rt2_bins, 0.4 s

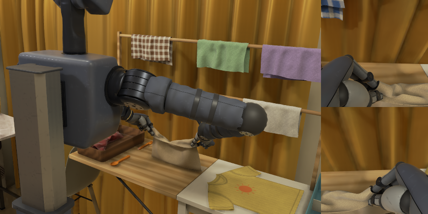R 511 -248 142, 22 66 -72, 95 -32 0, 0, tips 13 45 125, 24 51 126, 3 52 126, -10 43 56, -22 42 51. L 535 -30 142, 6 -69 -72, -100 -10 1, 0, tips 15 -42 125, 26 -48 125, 5 -47 124, -10 -43 56, -22 -42 51. Base. Camera -715 -689 680, 86 43 -28, 46 -89 4

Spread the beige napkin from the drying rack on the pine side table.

0 101 131 102 128 128 128 255 128 128 128 128 128 128 128 128 128 128 128 128 128 128 128 101 131 102 128 128 128 255 128 128 128 128 128 128 128 128 128 128 128 128 128 128 128 128 128 128
